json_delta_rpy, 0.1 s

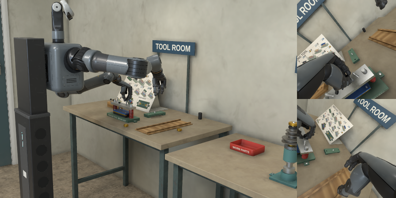R 574 -210 1015, 1 0 -100, 88 47 1, 58, tips 16 9 124, 27 84 125, 6 84 125, -13 40 67. L 530 49 937, 5 3 -100, -100 0 -5, 4, tips 17 -36 123, 24 -57 124, 6 -55 125, -14 -43 56. Base. Camera -763 -1735 1393, 63 75 -20, 77 -64 1

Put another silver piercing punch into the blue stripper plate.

{"left": {"position": {"x": 0.1, "y": 0.1, "z": -5.9}, "grip": 0.00}}
